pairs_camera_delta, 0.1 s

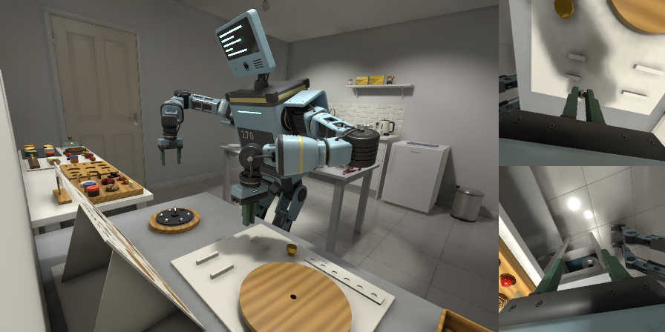R -399 -19 1206, -5 97 25, 77 -12 62, 70. L -2 172 743, -4 97 25, -73 14 -66, 14. Base. Camera 1237, 5 -97 -25

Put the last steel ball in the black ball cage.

R: position x=+0 y=+0 z=+0 | L: position x=-45 y=-10 z=+30 rotation rx=+0.0 ry=+0.0 rz=+0.1 grip=-5 | base forward=+0 left=+0 turn_left=+0.0
